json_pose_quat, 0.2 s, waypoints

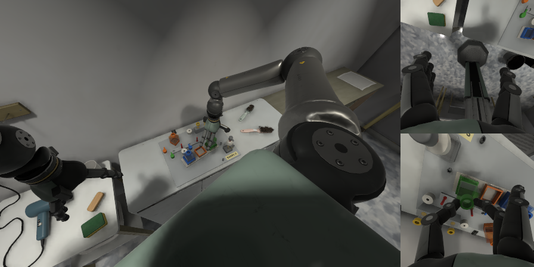R 445 -405 128, -1 0 -100, -35 94 1, 22, tips 0 -22 145, 23 87 141, 0 18 146, -23 87 141. L 391 124 381, 0 0 -100, 0 -100 0, 126, tips 0 76 145, 23 -74 147, 0 -74 147, -23 -74 147. Base. Head -39 53. Camera 113 -48 801, 46 -38 -80, -63 -78 0
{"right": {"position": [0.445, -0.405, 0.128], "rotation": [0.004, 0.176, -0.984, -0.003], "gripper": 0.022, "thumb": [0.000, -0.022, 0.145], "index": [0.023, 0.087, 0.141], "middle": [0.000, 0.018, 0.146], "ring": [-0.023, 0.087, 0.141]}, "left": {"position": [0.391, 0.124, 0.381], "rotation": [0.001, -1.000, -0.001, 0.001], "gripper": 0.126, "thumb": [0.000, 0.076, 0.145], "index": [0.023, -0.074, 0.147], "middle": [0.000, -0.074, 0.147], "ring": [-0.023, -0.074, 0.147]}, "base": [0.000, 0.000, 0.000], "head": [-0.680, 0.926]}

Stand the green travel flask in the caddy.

{"right": {"position": [0.445, -0.406, 0.123], "gripper": 0.007, "thumb": [0.000, -0.011, 0.142], "index": [0.023, 0.089, 0.140], "middle": [0.000, 0.003, 0.140], "ring": [-0.023, 0.089, 0.140]}, "left": {"rotation": [0.000, -1.000, -0.001, 0.002]}}
